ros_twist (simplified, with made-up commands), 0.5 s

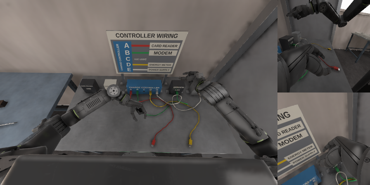R 520 -237 265, 59 61 -53, 72 -69 0, 18, tips 13 18 105, 12 61 105, 5 36 62, -9 34 55, -18 32 50. L 317 -6 148, -71 -27 -65, -28 96 -9, 22, tips 13 -15 104, 13 -63 106, 5 -36 62, -8 -34 56, -18 -33 50. Base. Camera 125 0 664, 57 1 -82, 2 -100 0

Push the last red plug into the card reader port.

right_twist: {linear: {x: 0.000, y: -0.001, z: 0.000}, angular: {x: 0.00, y: 0.00, z: 0.00}}
right_gripper: {position: 0.018}
right_thumb: {thumb_x: 0.000, thumb_y: 0.000, thumb_z: 0.000}
right_index: {index_x: 0.000, index_y: 0.000, index_z: 0.000}
right_middle: {middle_x: 0.000, middle_y: 0.000, middle_z: 0.000}
right_ring: {ring_x: 0.000, ring_y: 0.000, ring_z: 0.000}
right_little: {little_x: 0.000, little_y: 0.000, little_z: 0.000}
left_twist: {linear: {x: -0.051, y: -0.097, z: -0.096}, angular: {x: 0.08, y: -0.11, z: -0.69}}
left_gripper: {position: 0.022}
left_thumb: {thumb_x: 0.000, thumb_y: 0.000, thumb_z: 0.000}
left_index: {index_x: 0.000, index_y: 0.000, index_z: 0.000}
left_middle: {middle_x: 0.000, middle_y: 0.000, middle_z: 0.000}
left_ring: {ring_x: 0.000, ring_y: 0.000, ring_z: 0.000}
left_little: {little_x: 0.000, little_y: 0.000, little_z: 0.000}
cmd_vel: {linear: {x: 0.000, y: 0.000}, angular: {z: 0.000}}
